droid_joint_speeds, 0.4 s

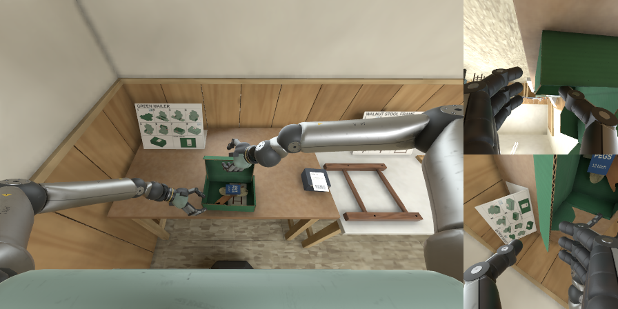R joints 88 37 -107 120 -32 -34 -34, 536 9 1120, 51 48 -71, -81 1 -58, 50, tips 0 -35 145, 23 33 147, 0 33 147, -23 33 146. L joints 57 50 -111 85 -13 26 -57, 437 146 875, 3 -77 -63, 100 0 4, 50, tips 0 35 145, 23 -33 146, 0 -33 146, -23 -33 147. Torso joints 928. Base. Head 0 52. Camera 126 -1 1649, 62 0 -78, 0 -100 0

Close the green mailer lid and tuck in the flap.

[0.18, -0.57, 0.23, -0.75, -0.75, 0.85, 0.61, 0.61, 0.000, 0.000, 0.000, 0.000, 0.000, 0.000, 0.000, 0.000, 0.000, 0.000, 0.000, 0.000, 0.00, 0.00, 0.00, 0.01, 0.00, 0.00, 0.00, 0.55, 0.000, 0.000, 0.000, 0.000, 0.000, 0.000, 0.000, 0.000, 0.000, 0.000, 0.000, 0.000, 0.000, 0.000, 0.000, 0.000, 0.00, 0.00]
